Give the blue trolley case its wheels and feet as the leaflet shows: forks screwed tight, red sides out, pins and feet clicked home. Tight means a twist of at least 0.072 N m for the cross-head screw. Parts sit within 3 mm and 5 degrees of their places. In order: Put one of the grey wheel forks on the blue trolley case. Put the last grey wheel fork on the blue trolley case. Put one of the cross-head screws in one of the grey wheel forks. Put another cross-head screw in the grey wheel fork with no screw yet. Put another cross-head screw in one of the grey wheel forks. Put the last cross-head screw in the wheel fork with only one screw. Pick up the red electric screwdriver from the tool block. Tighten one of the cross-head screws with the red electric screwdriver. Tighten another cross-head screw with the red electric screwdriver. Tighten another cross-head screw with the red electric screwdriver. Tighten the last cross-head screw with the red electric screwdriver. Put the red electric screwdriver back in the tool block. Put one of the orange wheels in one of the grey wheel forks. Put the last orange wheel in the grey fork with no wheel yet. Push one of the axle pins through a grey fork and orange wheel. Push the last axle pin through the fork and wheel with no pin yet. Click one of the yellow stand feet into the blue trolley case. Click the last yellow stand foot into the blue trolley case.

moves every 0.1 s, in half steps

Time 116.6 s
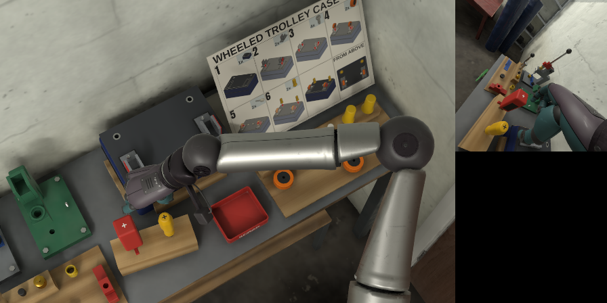C566 R456827369489598515405494470044t515506624i515586626m506544574r490540566l478539560e571760368

R616540551530500508500t500502500i500499500m500499500r500501500l501500500
R615548549533500507500t500510500i500490500m500500499r500500499l501500499
R612554549533500507500t500498500i500504500m500500501r500500501l500501500e599508462
R611558547535500508500e594510459
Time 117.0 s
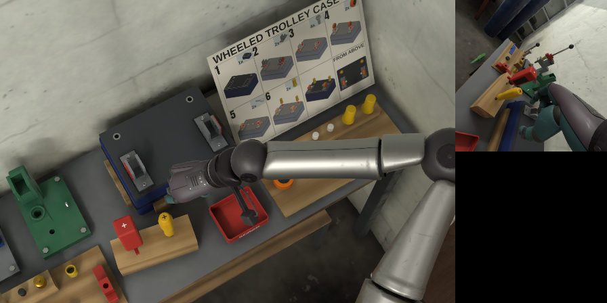C566 R475836379485593533405495469035t515512625i515581626m506543574r490540566l479539559e589759361

R609562547535500508500e586510457
R607564546536498509500e572500453
R605568546536500509500l500499500e549482454
R596568538532498509500e490430457
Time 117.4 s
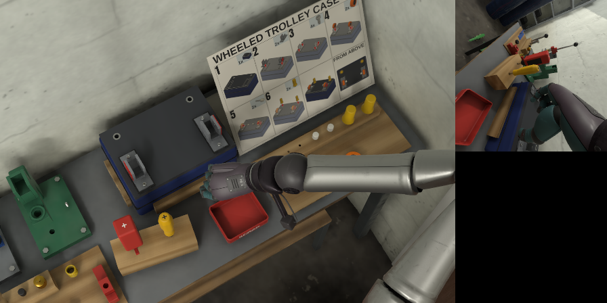C566 R493847388480583552405497468041t515508625i515586626m506543575r490540566l479539560e602760354

R584560531528498507500e445408467
R572550531525500505500e441426483
R572548536524502507500e476480498
R583558540526502508500e516528512
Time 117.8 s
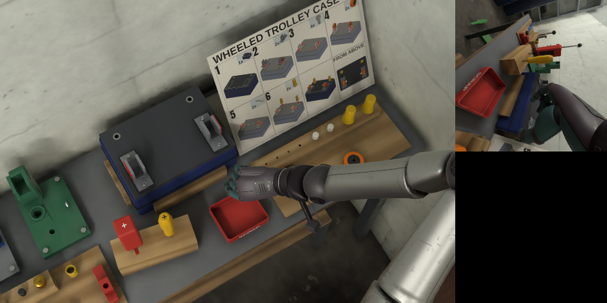C566 R506856394476573564406498467041t515508625i515586626m506543575r490540566l478539560e596749350

R591572542530500508500e545562518
R596582542530500508500
R590586539528500507500
R581586536524500507500
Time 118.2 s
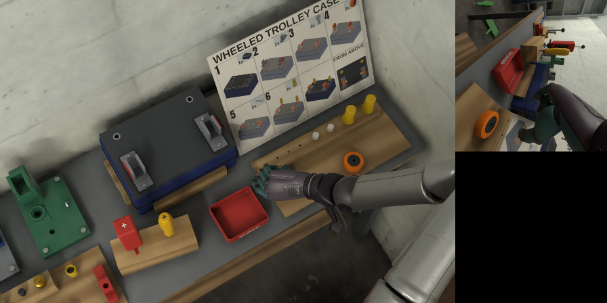C566 R522870402473560575406499467041t515508625i515586626m506543575r490540566l478539560e604761353

R565580527520500505500
R543566517514500503500
R523546508e521552507
R510524503
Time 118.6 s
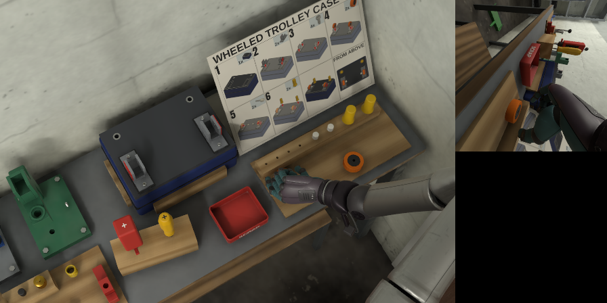C566 R529880406471553580406500466041t515508625i515586626m506543575r490540566l478539560e610774355

hold
hold
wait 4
R497498498
hold
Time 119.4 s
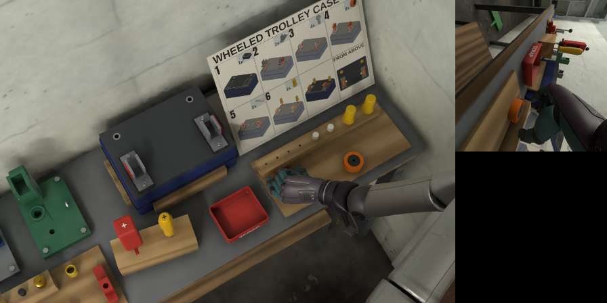C566 R529881406472553580406500467041t515508625i515586626m506543575r490540566l478539560e611776355

hold
hold
R502518497503500499500
R506534494
